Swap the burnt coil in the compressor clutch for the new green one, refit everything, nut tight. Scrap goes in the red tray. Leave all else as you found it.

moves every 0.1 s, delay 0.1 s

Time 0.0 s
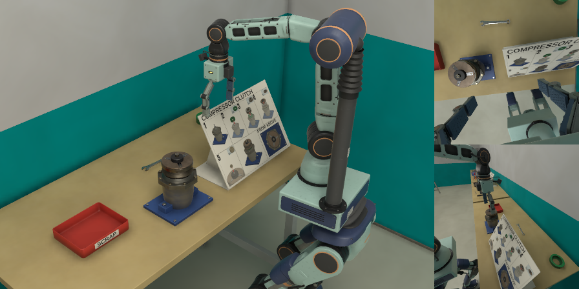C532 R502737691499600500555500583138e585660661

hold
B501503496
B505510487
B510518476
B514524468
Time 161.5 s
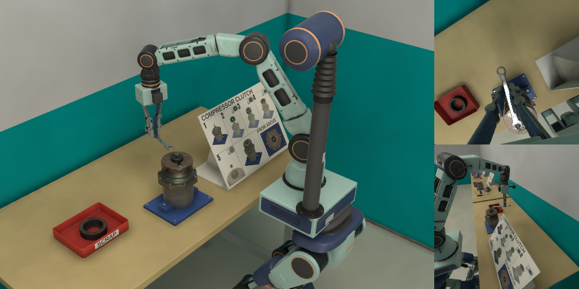C532 R446757689500600500583500555012e531675674

R504497549500523500500
R504501552500524500500
R503508550500524500500
R503515548501525500500
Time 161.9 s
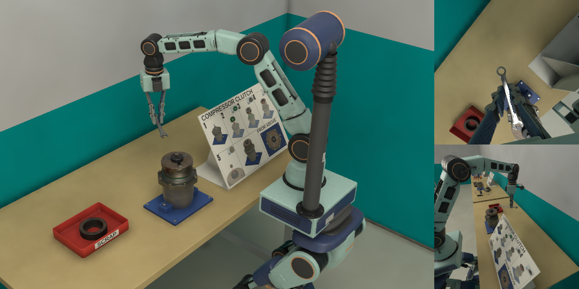C532 R447755709500600500597500525012e529678680

R503524543501525500500
R503532538501524500500
R502540531501524500500
R502545523501524500500
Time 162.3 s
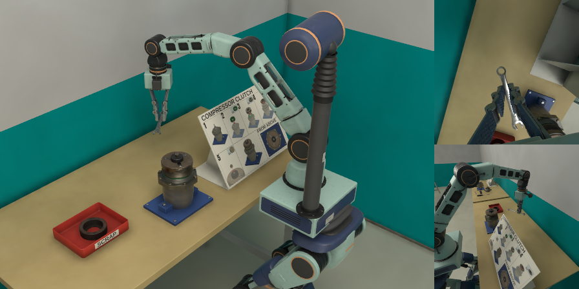C532 R449765728500600500599500487012e525685687

R502548516501524500500
R501549512501524500500
R501550508500524500500
R500549505500523501500e490515507
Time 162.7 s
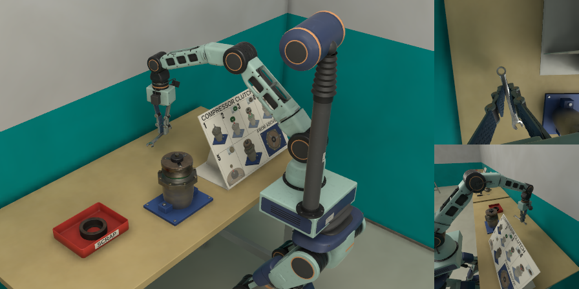C532 R449786736501600500588499452012e519692691

R501546503501519501500e491514506
R501542501501514500500e491514504
R500533499500507500500
R500524500
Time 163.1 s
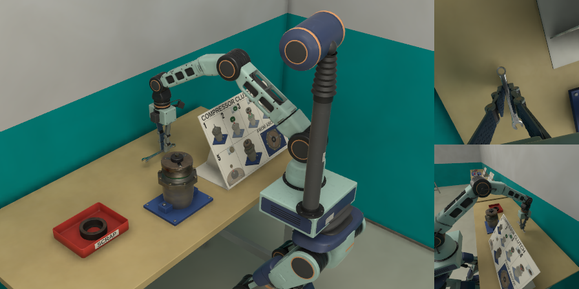C532 R449807738501600500570500429012e514699694

R500514500
R501509500
R500504500
hold
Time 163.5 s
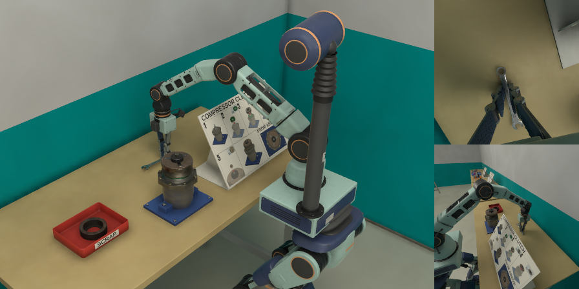C532 R449814738500600500569500427012e513703695

hold
R500500500500501500514
hold
hold
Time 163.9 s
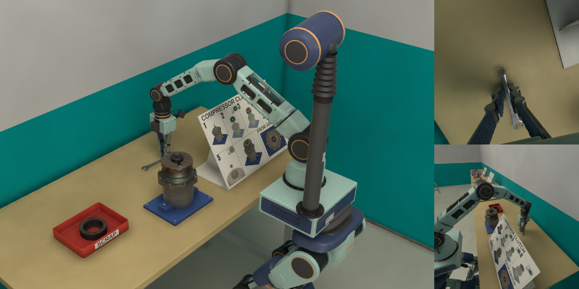C532 R449815738500600500568500427017e512703695

hold
R500499500
R500491500
R500481500
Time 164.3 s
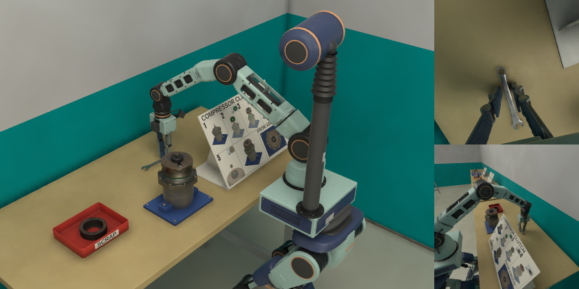C532 R449814738500600500568500427026e512703695

R500469500
R500460500
R501454499
R503453497
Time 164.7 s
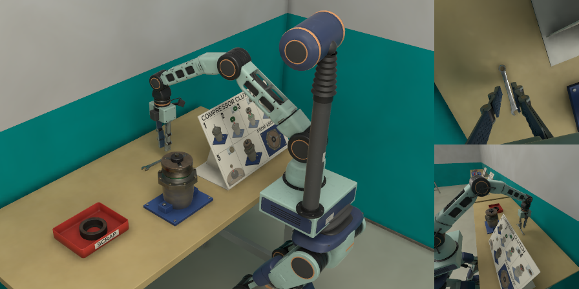C532 R449799738500600500568500427026e516697693

R506457494
R509462491
R511475490
R510487491
